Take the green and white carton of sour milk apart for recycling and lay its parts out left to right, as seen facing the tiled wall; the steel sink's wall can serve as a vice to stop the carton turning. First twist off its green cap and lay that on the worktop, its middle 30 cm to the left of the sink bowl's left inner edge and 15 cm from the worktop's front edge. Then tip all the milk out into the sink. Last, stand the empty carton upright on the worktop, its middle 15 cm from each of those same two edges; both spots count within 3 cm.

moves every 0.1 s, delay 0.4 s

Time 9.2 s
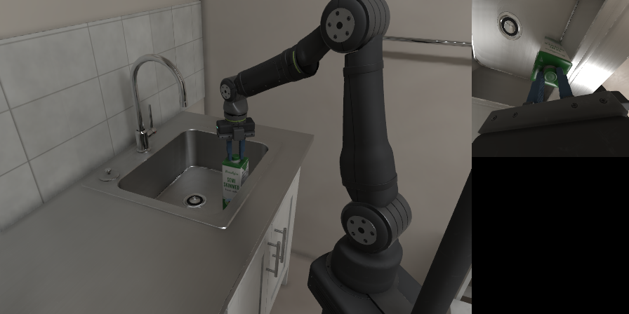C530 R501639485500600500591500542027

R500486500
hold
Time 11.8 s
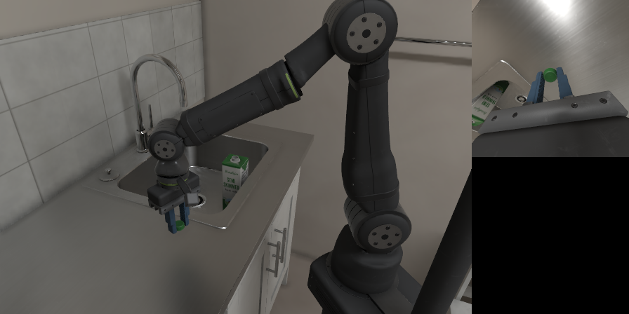C530 R466639397500600501420501440027

R479509451500542500500
R484518463499539500500
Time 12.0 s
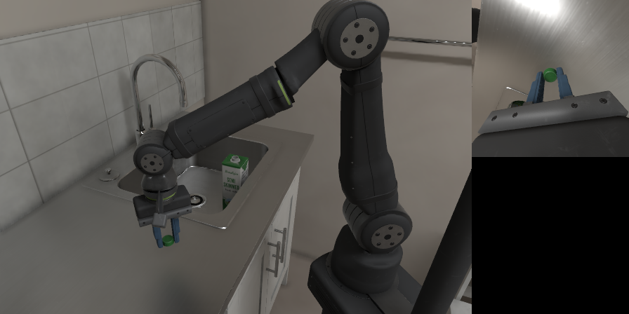C530 R462640385501600500403501474027

R492526482499534501500
R496524493500522501500
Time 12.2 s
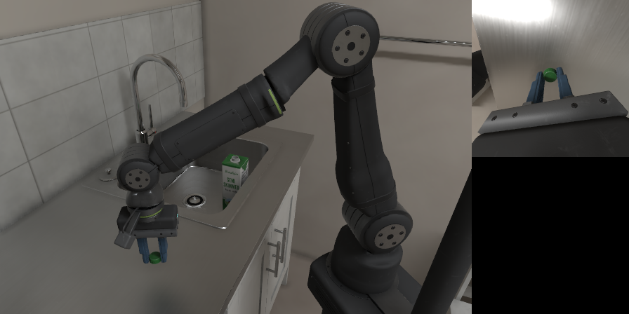C530 R457641374500600501400500509027

R499518498500509500500
R500512500
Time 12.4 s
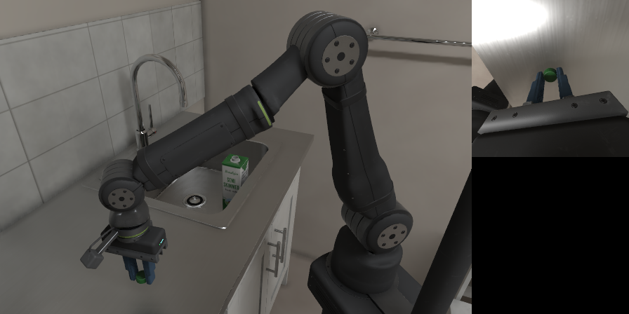C530 R454643366501600501405501532027

R500508501
hold
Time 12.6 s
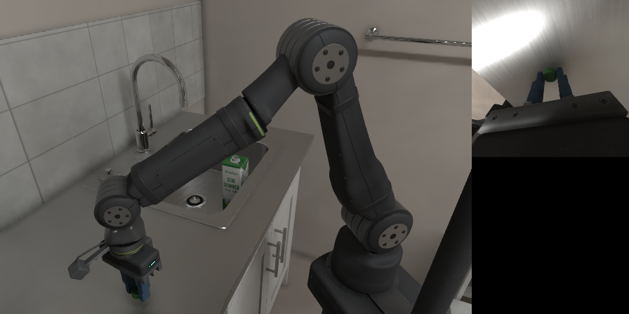C530 R453650363500600500416500554027

hold
R500500500
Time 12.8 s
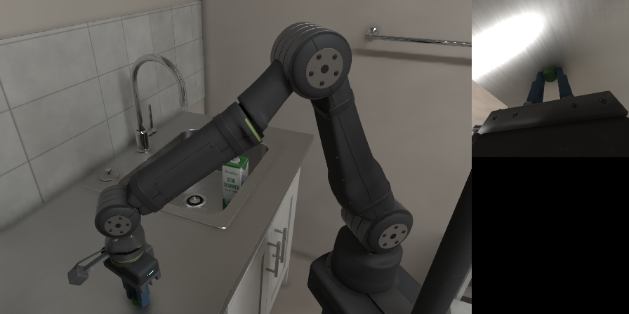C530 R453653363500600500417500556027

hold
hold
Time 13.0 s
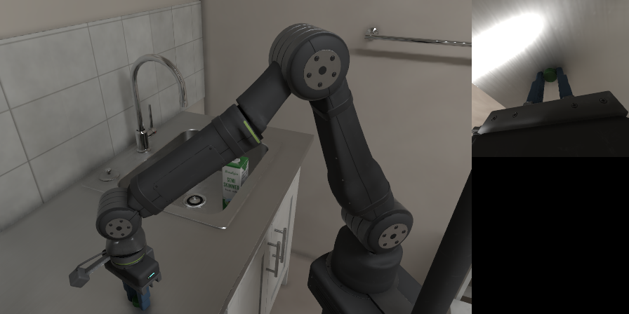C530 R453654363500600500417500556027

hold
R500500500500500500514
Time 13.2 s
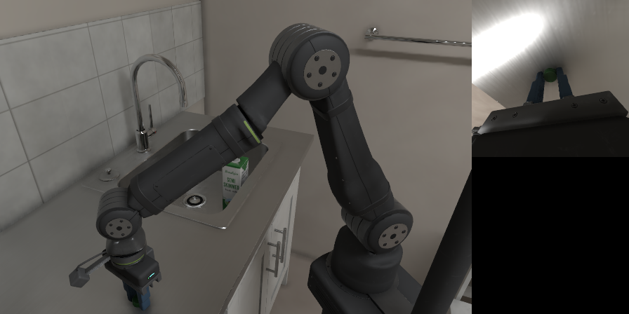C530 R453654363500600500417500556027

hold
hold
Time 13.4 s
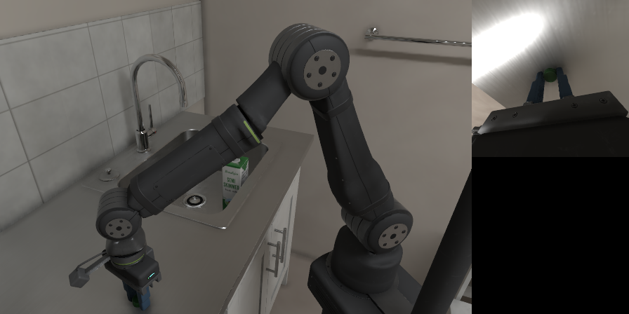C530 R453654363500600500417500556027

hold
hold
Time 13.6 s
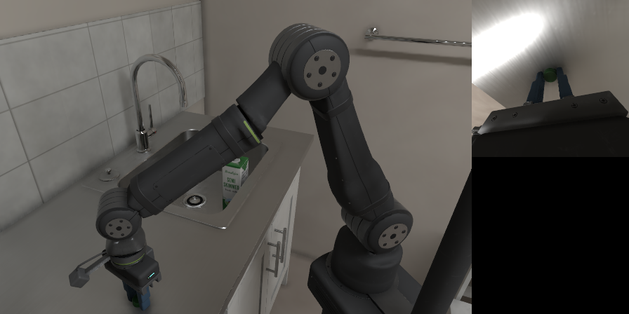C530 R453654363500600500417500556027

hold
R500499500500500500505
